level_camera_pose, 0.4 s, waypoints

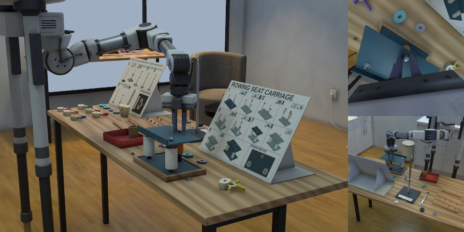R 19 403 1553, 0 100 1, 96 0 -27, 20. Base. Camera 539, 0 23 97, 100 0 0
R505601638500600501596500473020 B500500500

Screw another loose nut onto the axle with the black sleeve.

R505601638500600501594501466009
